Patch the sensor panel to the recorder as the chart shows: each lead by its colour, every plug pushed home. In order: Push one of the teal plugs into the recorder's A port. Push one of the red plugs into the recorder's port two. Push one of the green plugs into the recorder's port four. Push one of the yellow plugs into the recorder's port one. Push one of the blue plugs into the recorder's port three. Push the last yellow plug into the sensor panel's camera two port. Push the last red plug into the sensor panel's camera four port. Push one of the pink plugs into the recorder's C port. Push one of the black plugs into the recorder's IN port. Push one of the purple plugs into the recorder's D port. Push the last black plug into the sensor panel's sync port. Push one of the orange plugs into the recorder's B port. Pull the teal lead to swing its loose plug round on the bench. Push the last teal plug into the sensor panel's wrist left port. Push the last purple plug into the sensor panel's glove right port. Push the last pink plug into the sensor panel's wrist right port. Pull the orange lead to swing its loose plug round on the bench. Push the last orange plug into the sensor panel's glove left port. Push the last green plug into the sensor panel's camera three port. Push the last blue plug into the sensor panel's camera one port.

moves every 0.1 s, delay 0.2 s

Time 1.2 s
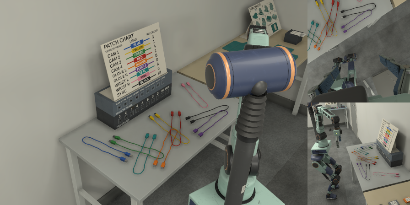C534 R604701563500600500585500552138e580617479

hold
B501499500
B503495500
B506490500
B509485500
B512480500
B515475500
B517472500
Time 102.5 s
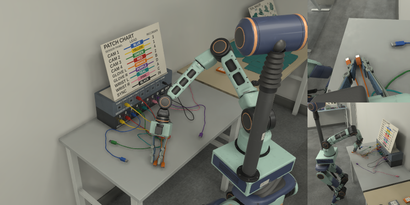C534 R505780539485586452405501530021e579664594

R500498501
R500487502
R499473501500501500500
R496459493500504500500
R492452482500507500500
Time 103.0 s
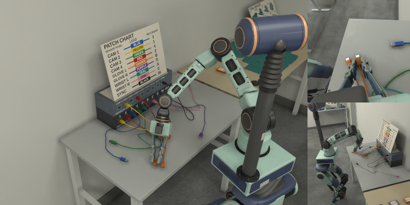C534 R505778539485586452405501530016e580663594

R488449473500509500500
R485449468499510500500
R484450466499511500500
R484450467499512500500
R486447472499513500500
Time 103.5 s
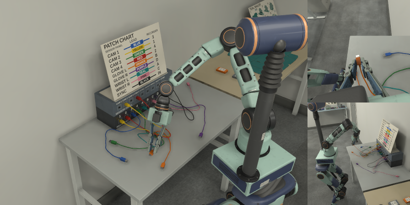C534 R500753529479587455410500543016e585644582

R489444480499514500500e520472467
R492441490499515501500e527474467
R494439499499516501500
R498440507498516500500
R502442515499516500500
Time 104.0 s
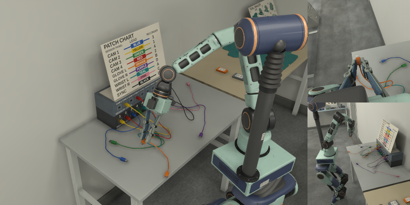C534 R493724517467587462424500565016e594627562

R510452528499517500500e536495491
R517467540499517500500e538503507
R524488551499518500500
R528508552500518500500
R531519552500519500500
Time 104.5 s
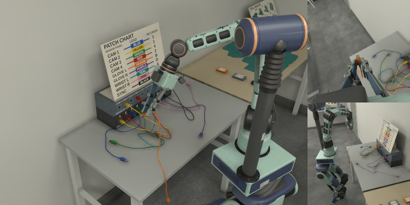C534 R496697528457586473448500585016e613621551

R531522553500519500500
R531523552500519500500
R530523550501518500500e523502487
R530523551501518500500
R529524551501519499500
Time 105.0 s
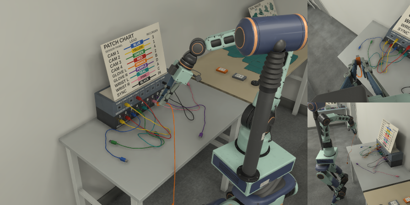C534 R512706555449585488480501598016e632624552

R525526552501519499500
R519529552501518500500
R511532551501517500500
R504534551501517500500
R497533548501516499500
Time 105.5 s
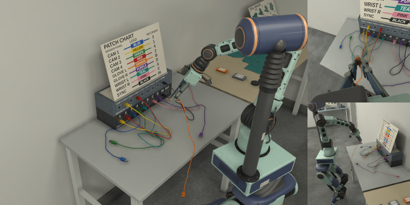C534 R526718579448585504510501599016e637624547

R494532545502515499500e462500520
R491531544502514500500e466507528
R489533544501514500500e466511531
R485534544501513500500e460513530
R480532541502512500500e452513523
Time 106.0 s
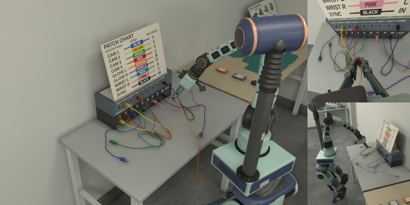C534 R526736605452586519538501593016e620625558

R475530539502512500500
R468530536502511500500
R464532534501510500500
R466534530501509500500
R470535527502508500500
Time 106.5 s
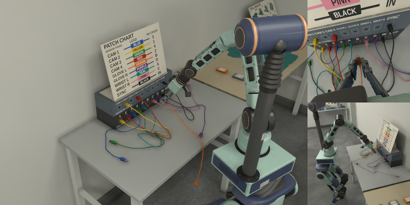C534 R515756629457585530559502581016e596634573

R475527521
R481517515
R490507508
hold
R498499499
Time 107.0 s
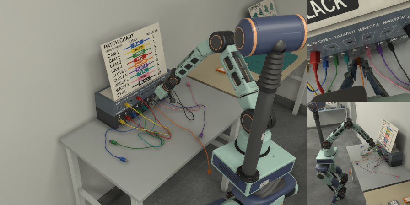C534 R501772642461585535567501574016e574647580

hold
hold
hold
hold
hold
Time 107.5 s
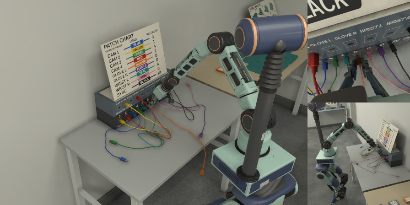C534 R500772642461585535567500574016e573648580

hold
hold
hold
hold
R499500501
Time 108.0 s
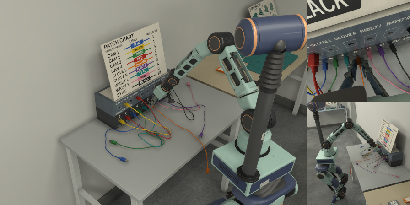C534 R500772642461585535567500574016e573648580

R498500502
R497500503
R497500503
R496500504
R495500504
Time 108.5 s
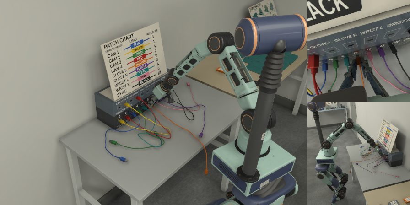C534 R499772643461585535567500574016e573648580

R495500505
R494500506500500501500
R493500506
R492500507
R492501507
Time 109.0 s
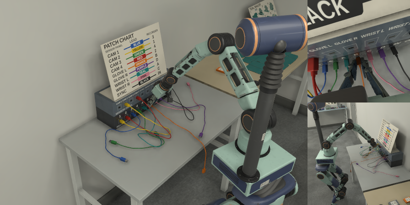C534 R498772644461585535567500574016e574650582

R491501508
hold
hold
hold
hold
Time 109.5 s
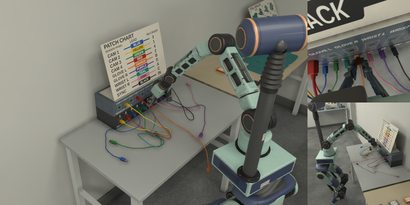C534 R498772645462586534568501574016e575651583

hold
hold
hold
hold
hold
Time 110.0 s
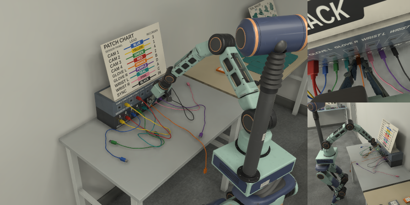C534 R498772645462586534568501574016e575651583

hold
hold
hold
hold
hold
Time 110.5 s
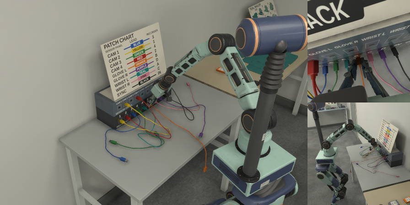C534 R498772645462586534568501574016e575651583

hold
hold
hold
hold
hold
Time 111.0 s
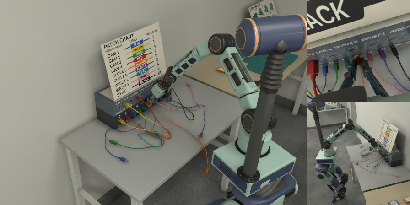C534 R498772645462586534568501574016e575651583

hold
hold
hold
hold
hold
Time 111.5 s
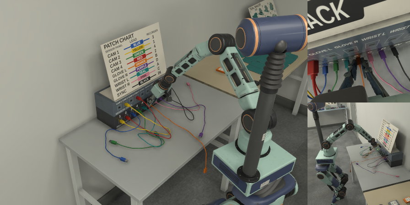C534 R498772645462586534568501574016e575651583

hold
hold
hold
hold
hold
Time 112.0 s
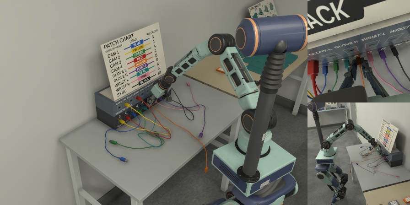C534 R498772645462586534568501574016e575651583

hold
R495501504502500502515
R499501501502500502512
R502502499
R503500498
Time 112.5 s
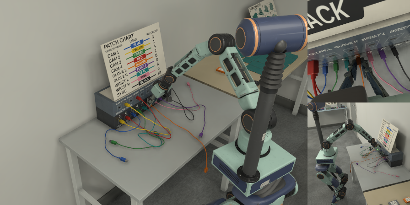C534 R497772645461586534568501574018e574651583

R503495498
R504490495
R508479490
R510470485
R508461478498500498500
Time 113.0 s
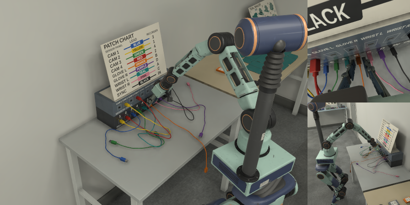C534 R498771644461585535568501574028e575648581

R503458470496500496500
R498460463496500495500
R495466456495499494500e512480478
R494480449494499493500e505486481
R494491446493500493500
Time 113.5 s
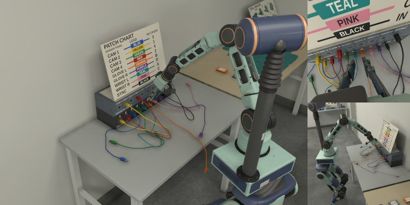C534 R502752633463587533568501574028e584634570

R493500443493500493500
R493504443494500493500
R493508443494500493500
R494512445493500493500
R494521449494500494500
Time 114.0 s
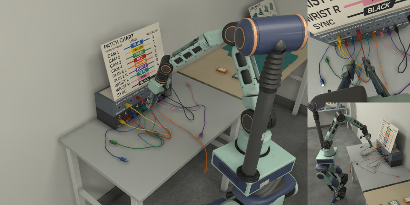C534 R498745602475594523567500574028e582629559

R495530453494500495500
R496537460495500495500
R497538470497500496500
R498533481
R499526490499500500500
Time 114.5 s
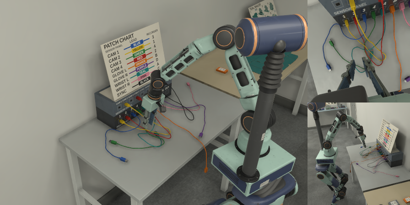C534 R495758575486598513568500574028e571632556

R500514497
hold
R501500500
hold
R501501500500499500494
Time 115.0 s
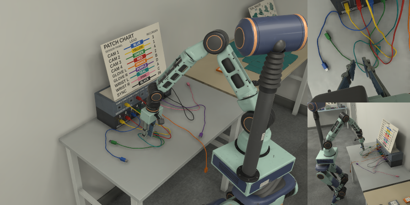C534 R494769570487599512568500574028e564636557

R504502497500493500500
R508503493499486500500e508499509
R508503491499483500500e510499511
R508503493500482500500e509500510
R507503493500482500500
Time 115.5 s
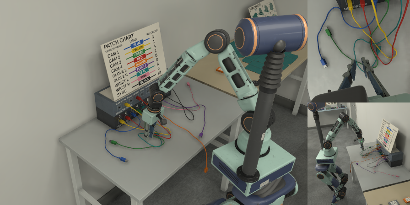C534 R496770568486599510560500580022e565636558

R508502493500482500500
R509503492500483500500
R509505492500484500500
R505511495499490500500
R502517498
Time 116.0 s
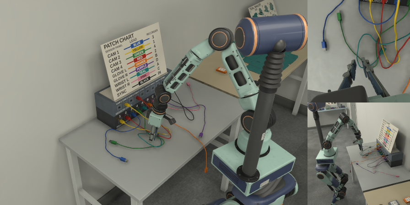C534 R501771564483598505530500595022e570636563

R500517500
R500513500
R500507500
R500503500
hold
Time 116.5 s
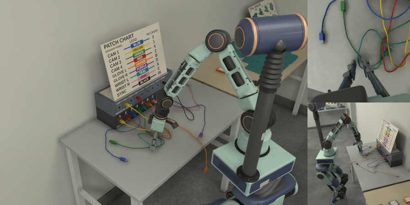C534 R502778563483599502521501598022e567639565

hold
R500500500500500500478
hold
hold
hold
hold
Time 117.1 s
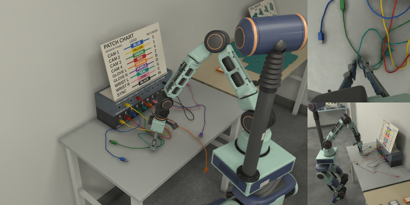C534 R502779563483599502521501598019e566640565

hold
hold
hold
R505491496500499500500
R511480493500498500500
R514473491501496500500
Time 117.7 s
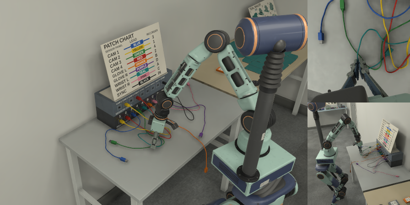C534 R502779563483599502521501598002e566640565

R513472491500494500500
R512471491500492499500
R512470492499491499500
R512470493499491499500
R512470496499490500500e530489497
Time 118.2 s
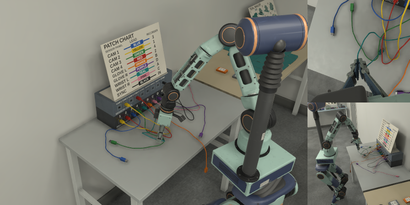C534 R509764558483598502511500599002e578630560

R510469500500490500500e530491497
R509469504500490500500
R507469507499491499500
R505470510499491499500
R501472513499493500500
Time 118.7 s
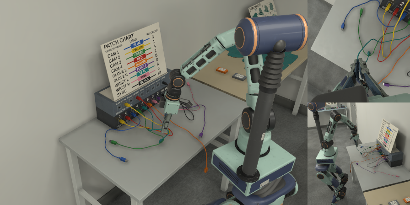C534 R515747558482598499493500600002e594624557

R498477513500495500500
R497486509500497500500
hold
hold
R500500500
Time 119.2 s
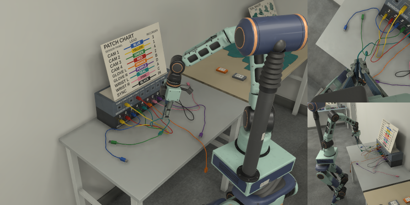C534 R515736563483599496483501599002e602623556

hold
hold
R490497505
R480494511
R475495514
R475497514
